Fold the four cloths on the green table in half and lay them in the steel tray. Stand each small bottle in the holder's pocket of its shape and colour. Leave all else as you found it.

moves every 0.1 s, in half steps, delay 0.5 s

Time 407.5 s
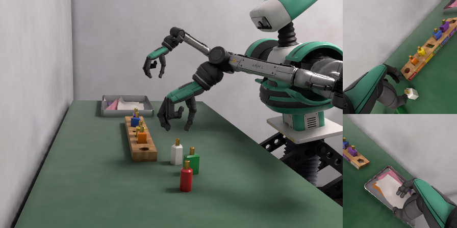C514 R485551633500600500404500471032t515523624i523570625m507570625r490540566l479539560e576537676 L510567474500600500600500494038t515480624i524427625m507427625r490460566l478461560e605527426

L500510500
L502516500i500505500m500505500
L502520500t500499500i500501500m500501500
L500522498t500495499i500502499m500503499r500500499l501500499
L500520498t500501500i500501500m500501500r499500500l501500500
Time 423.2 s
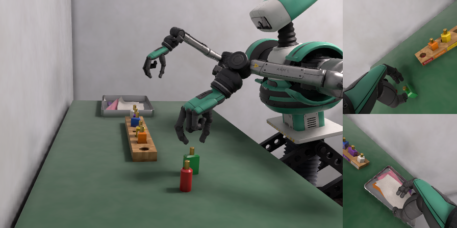C514 R485551633500600500404500471032t515523624i523570625m507570625r490540566l479539560e576537676 L520569457500600500597500525030t515476625i524431625m506431626r490460566l478461560e621526426

L500506500t500503500i500499500m500499500r500500501l500500501
Lm500498501
Lr500500502l500500502
Lt500502501r500500501
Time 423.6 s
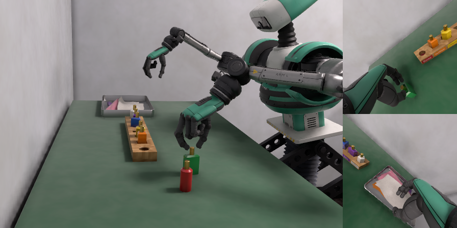C514 R485551633500600500404500471032t515523624i523570625m507570625r490540566l479539560e576537676 L520574457500600500597500525021t515470623i523434625m506434624r490460565l479461559e621526426

Lt500499501i500502501m500503500
Lt500496501i500504501m500506500
Lt500495500i500505500
Lt500494500i500507500m500506500
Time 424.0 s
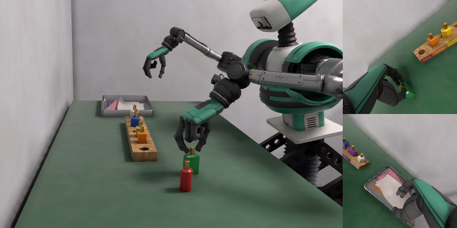C514 R485551633500600500404500471032t515523624i523570625m507570625r490540566l479539560e576537676 L520575457500600500597500525022t515471624i524434625m506434625r490460565l479461559e621526426

Lt500494500i500507500m500506500
Lt500495500i500506500m500506500
Lt500495500i500507500m500506500
Lt500499499i500507499m500501499
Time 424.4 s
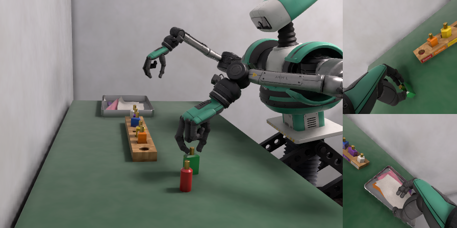C514 R485551633500600500404500471032t515523624i523570625m507570625r490540566l479539560e576537676 L520575457500600500597500525020t515471625i524435626m506437626r490460566l478461559e621526426

Lt500495498i500502499m500503498
Lt500490497i499502498m499505497r500499498l500500498
Lt501491497i499500499r500500497l501500497
Lt500492498r500500497
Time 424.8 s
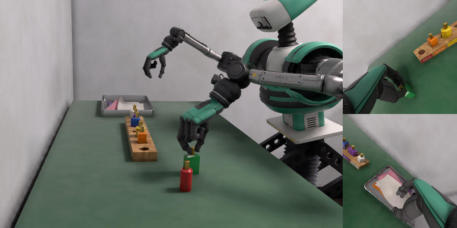C514 R485551633500600500404500471032t515523624i523570625m507570625r490540566l479539560e576537676 L520575457500600500597500525008t515465625i524443626m507443626r490460566l478461559e621526426

Li499502499r500500497l501499497
Lr500500497
hold
L500498500r500500497l500500498
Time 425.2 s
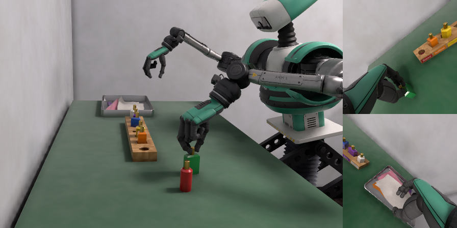C514 R485551633500600500404500471032t515523624i523570625m507570625r490540566l479539560e576537676 L520575457500600500597500525004t515464624i524446625m506443626r490460565l478461558e621526426

L500492500
L500486502
L500478506t499494498r500499499l500499499
L495470514
L491466524500502500500
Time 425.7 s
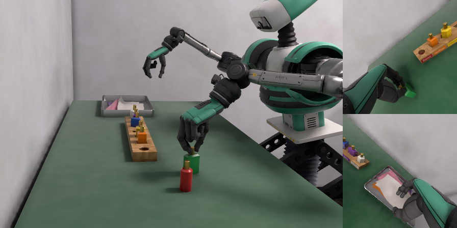C514 R485551633500600500404500471032t515523624i523570625m507570625r490540566l479539560e576537676 L520575457500600500597500525004t516463624i523446625m506443626r490460561l479460555e621526426

L487468535498504500500t499492497i500503499m500506497r499499499l500499499
L482472549498506500500t499491497m500507497
L478476557500508500500t499490497r500499498
L477482563500508500500l500500499
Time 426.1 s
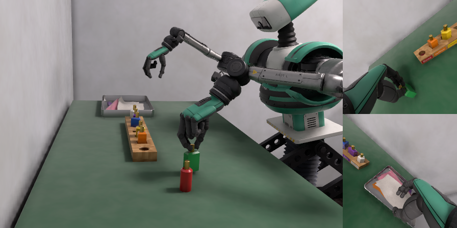C514 R485551633500600500404500471032t515523624i523570625m507570625r490540566l479539560e576537676 L520573457500600500597500525004t516464624i523446625m506443626r490460559l479460553e620526426

L477488565500508500500r500499499
L477494567500510500500t499491497e440498508
L475496567500510500500e435494513
L475496567500508502500
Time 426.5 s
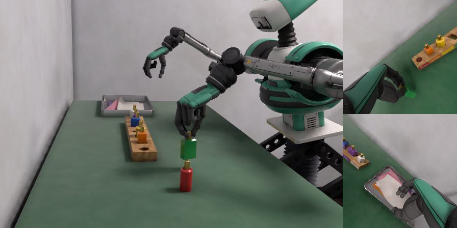C514 R485551633500600500404500471032t515523624i523570625m507570625r490540566l479539560e576537676 L517566465500600499597500523004t515463624i524446625m506444626r490459558l478458552e613526426

L477498567500508502500
L477498567500508500500
L477498567500508500500
L477498569500508502500
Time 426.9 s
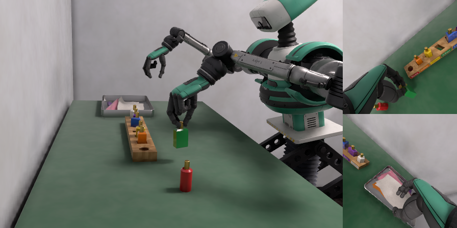C514 R485551633500600500404500471032t515523624i523570625m507570625r490540566l479539560e576537676 L512564478500600499599500516003t515463624i524446625m506443626r490458556l478458551e600527427

L477498567500510502500
L477496567500510500500e445494534
L475496565500508500500e444492538
L471498563500508502500e446496542
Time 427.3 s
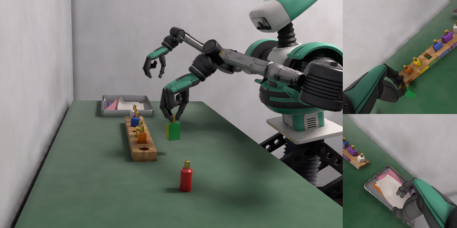C514 R485551633500600500404500471032t515523624i523570625m507570625r490540566l479539560e576537676 L507563493500600498599500510003t515463624i524446625m506443626r490458556l478458551e586527431

L466500559500508502500e450500542
L460498552500508502500e454498542
L454498542500508500500
L451498530500508500500
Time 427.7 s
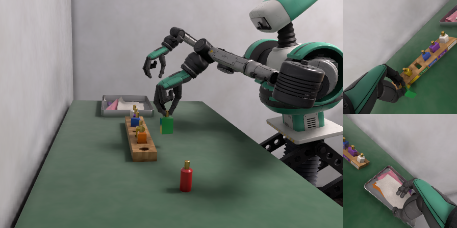C514 R485551633500600500404500471032t515523624i523570625m507570625r490540566l479539560e576537676 L501563509500600498600500503003t515463624i524446625m506443626r490458556l478458551e570526440

L449500518500508502500
L454504504500508502500
L458504494500506502500t498491497m500508496r500499499
L466508493500504502500
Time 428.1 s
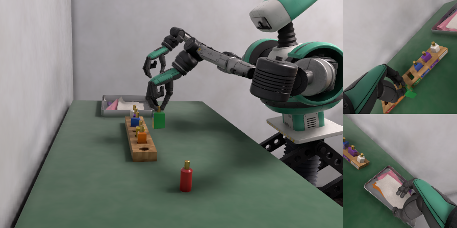C514 R485551633500600500404500471032t515523624i523570625m507570625r490540566l479539560e576537676 L494563520499600498600501497003t515463624i524446625m506443626r490458556l478458551e562526447

L476514493
L488516498500502500500
L496512500
L500506500
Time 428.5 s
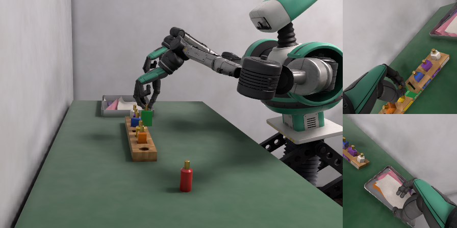C514 R485551633500600500404500471032t515523624i523570625m507570625r490540566l479539560e576537676 L483564524499600497600501491003t515463624i524446625m506443626r490458556l478458551e556527453

hold
hold
Lt498491497i499501500
hold
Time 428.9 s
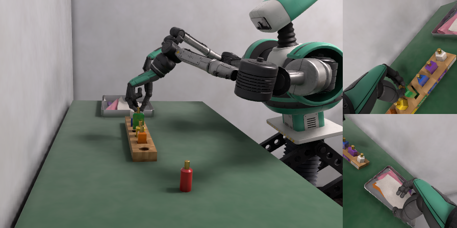C514 R485551633500600500404500471032t515523624i523570625m507570625r490540566l479539560e576537676 L478566523499600497599501489003t515463624i524446625m507444626r490457556l478458551e555528455

L504500502500494504500
L508502504500490506500
L506504504
L502504502
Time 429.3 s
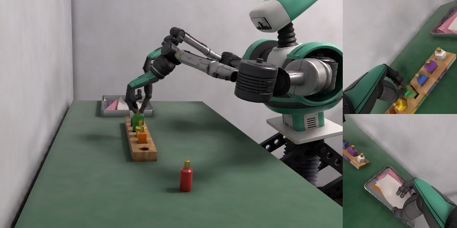C514 R485551633500600500404500471032t515523624i523570625m507570625r490540566l479539560e576537676 L478567523499600498599501489003t515463624i524446625m507444626r490457556l478458551e555529455

L500506500e500494500
L500508500
L502508500
L502512500
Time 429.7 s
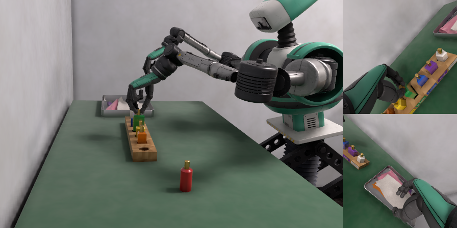C514 R485551633500600500404500471032t515523624i523570625m507570625r490540566l479539560e576537676 L478568524496600497600504493004t515463624i523446625m507444626r490457556l478458551e555529454

L500512500
L500512500
L500512500
L502510500
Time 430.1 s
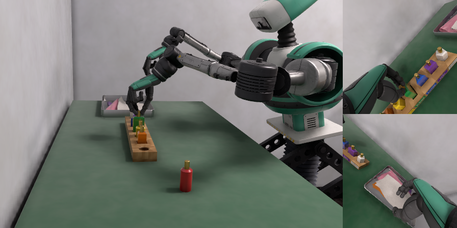C514 R485551633500600500404500471032t515523624i523570625m507570625r490540566l479539560e576537676 L478569524496600497600504493004t515463624i523446625m507444626r490457556l478458551e555528454

L502506500
hold
hold
hold
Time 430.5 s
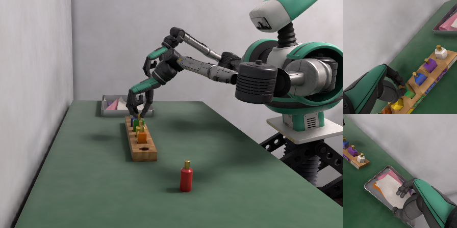C514 R485551633500600500404500471032t515523624i523570625m507570625r490540566l479539560e576537676 L478572524496600497600504493004t515463624i523446625m507444626r490457556l478458551e556530454

Lt499495499i500501500m500504498
Lt500501500i500501500m500501500
Li500499500m500499500
Lt500501500i500498500m500498500
Lt500501500i500497500m500498500
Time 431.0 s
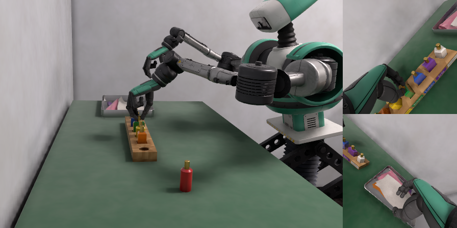C514 R485551633500600500404500471032t515523624i523570625m507570625r490540566l479539560e576537676 L479573524496600497600504493004t515463624i523446625m507444626r490457556l478458551e556530454

Lt500502500i500497500m500497500
Lt500508500i500490500m500492499r500502504l501502502
Lt500513500i500485500m500487499l501503503
L500500500i500486500r500502507l501502505
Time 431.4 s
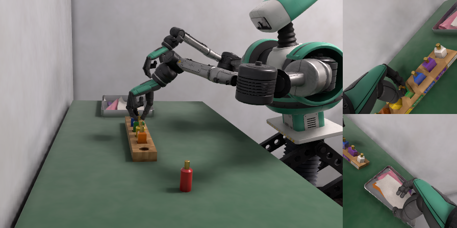C514 R485551633500600500404500471032t515523624i523570625m507570625r490540566l479539560e576537676 L479573524496600497600504493007t515465625i523445625m507442626r490457556l478458551e556530454

Li500492500
Ll500500503
Lr500500502
Lr500500502l500500502
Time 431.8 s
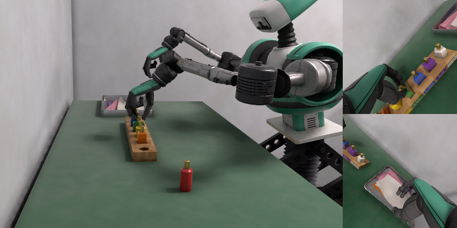C514 R485551633500600500404500471032t515523624i523570625m507570625r490540566l479539560e576537676 L479573524496600497600504493018t515470625i523438625m507436626r490458558l478460552e556530454

Lr500500502
Lr500500502l500500502
hold
hold
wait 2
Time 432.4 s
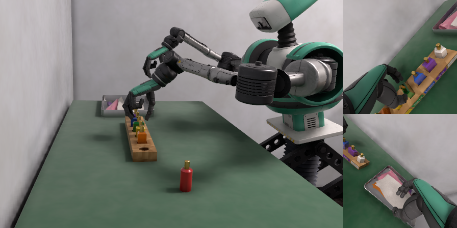C514 R485551633500600500404500471032t515523624i523570625m507570625r490540566l479539560e576537676 L478573524496600497600504493037t515479625i524427625m507427625r490459565l478461559e556530454

hold
L500494500
L500488500
L502478498
L502470496
L504466488
L509464478
L515468465
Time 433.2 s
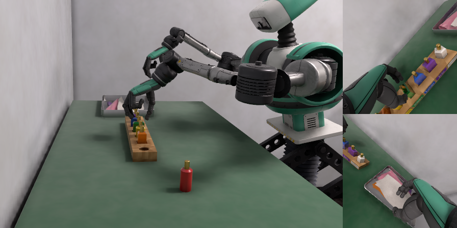C514 R485551633500600500404500471032t515523624i523570625m507570625r490540566l479539560e576537676 L478573524496600497600504493037t515479625i524427625m507427625r490459566l478461559e556530454

L520472451500498500500
L524482443500496498500e535490463
L525490437500494498500e542492460
L527494433500492500500e546496460
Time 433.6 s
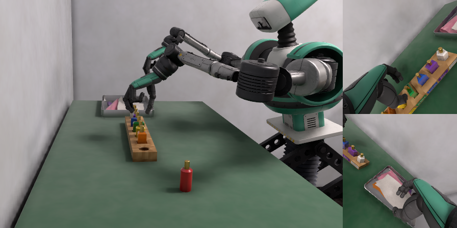C514 R485551633500600500404500471032t515523624i523570625m507570625r490540566l479539560e576537676 L479567522496600497600504493037t515479625i524427625m507427625r490459566l478461559e556528454

L527500433500492498500
L527500433502492498500
L529500431502492498500
L529500431500492498500
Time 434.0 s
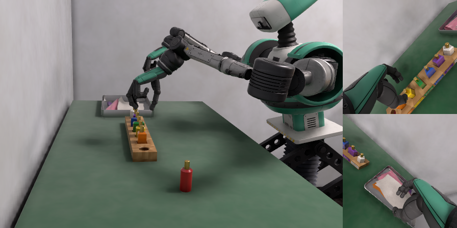C514 R485551633500600500404500471032t515523624i523570625m507570625r490540566l479539560e576537676 L483562511496600497600503495037t515479625i524427625m507427625r490459566l478461559e562526447

L527500431500494498500
L527500433500494500500
L527500433500492500500
L529500431500492498500
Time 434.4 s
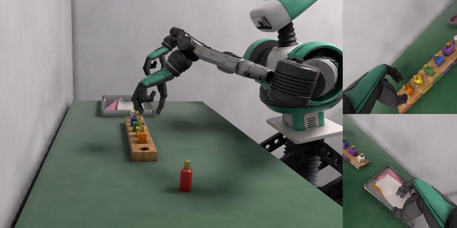C514 R485551633500600500404500471032t515523624i523570625m507570625r490540566l479539560e576537676 L489561497497600498600503501037t515479625i524427625m507427625r490459566l478461559e573527438

L529500431500492498500
L529500433500492498500
L527500433500492498500
L527502431500494498500
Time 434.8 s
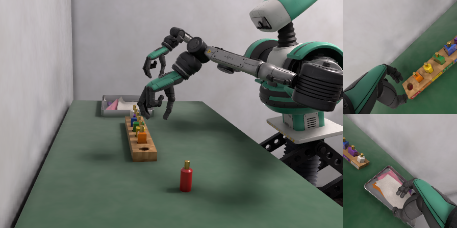C514 R485551633500600500404500471032t515523624i523570625m507570625r490540566l479539560e576537676 L495561482497600498600503506037t515479625i524427625m507427625r490459566l478461559e585527432

L527502431500492498500
L527500431500492500500
L529498431500492500500
L529500433500492498500
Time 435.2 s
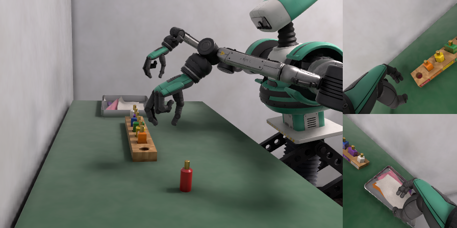C514 R485551633500600500404500471032t515523624i523570625m507570625r490540566l479539560e576537676 L501562468498600498599502512037t515479625i524427625m507427625r490459566l478461559e597527428

L527502435502494498500
L524506441500494498500
L520510449500494500500
L516516461500496500500
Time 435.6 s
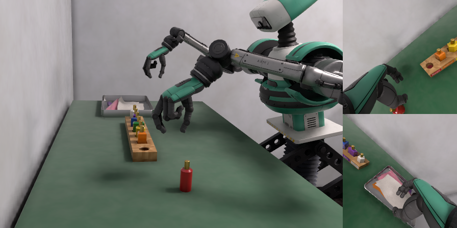C514 R485551633500600500404500471032t515523624i523570625m507570625r490540566l479539560e576537676 L507562453499600499598501518037t515479625i524427625m507427625r490459566l478461559e608527426

L513522473e518504499
L509522480e512508498
L505516486
L502510492
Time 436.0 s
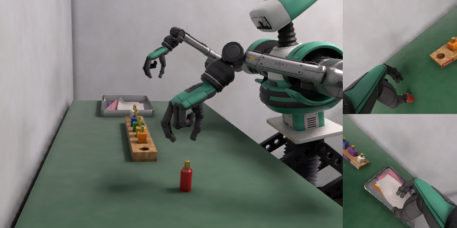C514 R485551633500600500404500471032t515523624i523570625m507570625r490540566l479539560e576537676 L512563440500600499597500523037t515479625i524427625m507427625r490459566l478461559e617526426

L502506498
hold
hold
L500504500t500494500i500505500m500505500
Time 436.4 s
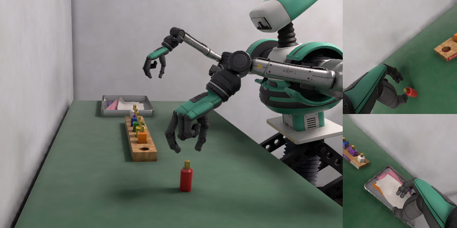C514 R485551633500600500404500471032t515523624i523570625m507570625r490540566l479539560e576537676 L515567434500600499597500524037t515479625i524427625m507427625r490459566l478461559e622526426

L500510500
L502516500i500505500m500505500
L502520500t500496499r500500499
L502522500t500500499i500501500m499500500r500501500
L502522500t500501500m499500500
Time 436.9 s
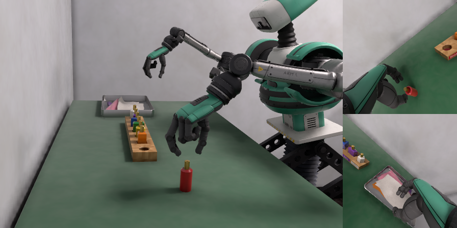C514 R485551633500600500404500471032t515523624i523570625m507570625r490540566l479539560e576537676 L515568433500600499597500524037t515479625i524427625m507427625r490459566l478461559e622526426

L502518500t500501501
L500512500m500501500
L500506500
hold
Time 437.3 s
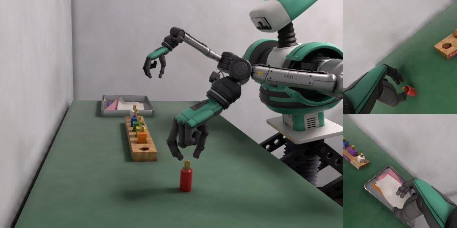C514 R485551633500600500404500471032t515523624i523570625m507570625r490540566l479539560e576537676 L515571433500600499597500524025t515473624i524433625m507433625r490459566l478461559e623526426

hold
hold
Lt500494500i500505500m500505500
hold
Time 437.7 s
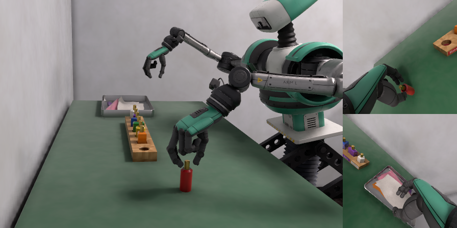C514 R485551633500600500404500471032t515523624i523570625m507570625r490540566l479539560e576537676 L515575433500600499597500524026t515474625i523433625m506433625r490460566l478461559e623526426

Lt500493500i500506500m500505500
Lt500494500i500506500m500505500
Lt500494500i500506500m500505500
Lt500494500i500506500m500505500
Lt500499500i500506500m501500500
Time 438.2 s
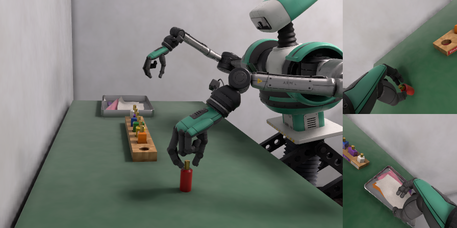C514 R485551633500600500404500471032t515523624i523570625m507570625r490540566l479539560e576537676 L515576433500600499597500524020t515470625i524435626m506436625r490460566l478461559e623526426

Lt500499499i500506499m500500499
Lt500492498i500502499m500504499r500499500
Lt501487496i499502498m500506497r500499498l501499498
Lt501488497i499500499m500506498r500500497
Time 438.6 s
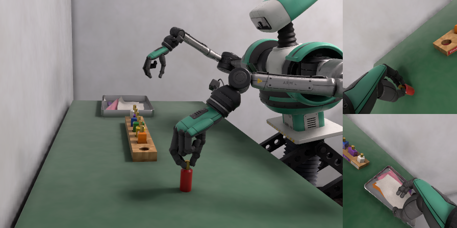C514 R485551633500600500404500471032t515523624i523570625m507570625r490540566l479539560e576537676 L515576433500600499597500524007t515464625i524443626m506441626r490460566l478461559e623526426

Lt501490497i499502499r500500497l501500497
Lt500491497r500500497l500500498
Lr500500497l500500498
hold
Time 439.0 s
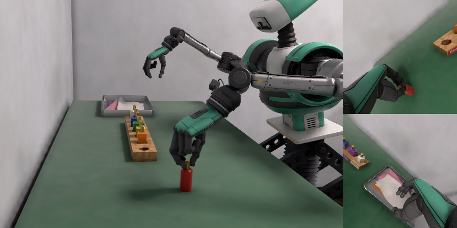C514 R485551633500600500404500471032t515523624i523570625m507570625r490540566l479539560e576537676 L515576433500600499597500524004t515463625i524447625m506441626r490460566l478461559e623526426

L500496500r500500497l500499498
L500490500
L498482502
L496474508m499507497r500499499l500499498
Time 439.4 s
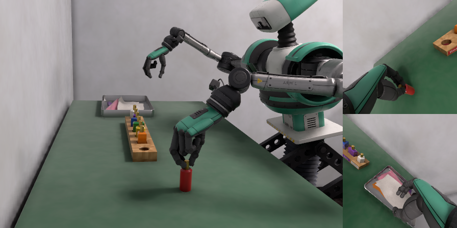C514 R485551633500600500404500471032t515523624i523570625m507570625r490540566l479539560e576537676 L515576433500600499597500524003t516461625i524445625m507441626r490460562l479460556e623526426

L491468516
L485466525500502500500t500491497r499499499
L477468535500504500500t500490497i499504499m500508497r499499498l500500499
L470472545500504500500t500489496m500508496
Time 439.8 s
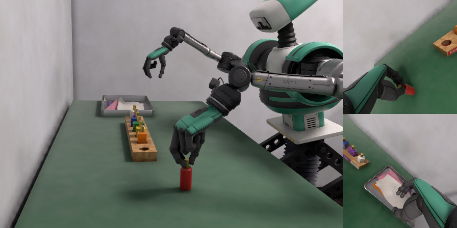C514 R485551633500600500404500471032t515523624i523570625m507570625r490540566l479539560e576537676 L515574433500600499597500524003t516461625i524445625m507441626r490460559l478459554e623526426

L468478551500504500500r500499498
L466484555500506500500r500499499
L464490557500506500500
L464496559500504502500
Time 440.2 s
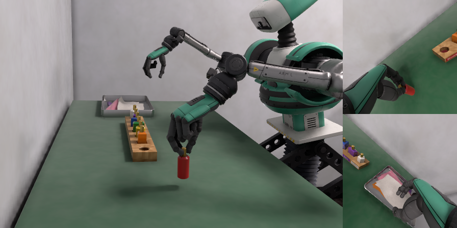C514 R485551633500600500404500471032t515523624i523570625m507570625r490540566l479539560e576537676 L513568437500600499597500523003t516461625i524445625m506441626r490459558l478459552e620526426

L464496561500504502500
L464496561500506502500
L464496559500506500500e445496512
L464498557500504500500
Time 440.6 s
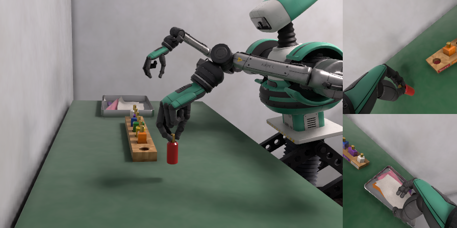C514 R485551633500600500404500471032t515523624i523570625m507570625r490540566l479539560e576537676 L506564448500600499598500519003t516461625i524446625m506442626r490458556l478459552e611527426

L466496557498504502500
L470500557500506502500
L472498551
L476502545500504500500
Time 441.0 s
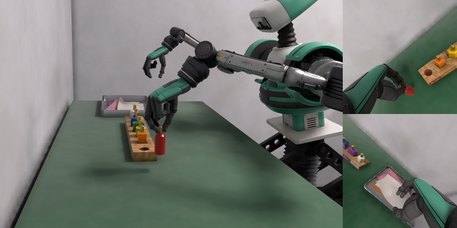C514 R485551633500600500404500471032t515523624i523570625m507570625r490540566l479539560e576537676 L498563461500600499599501516003t516461625i524446625m506442626r490458556l478459552e599528427

L480508537
L487512527500502500500
L493514518500502502500
L498514506
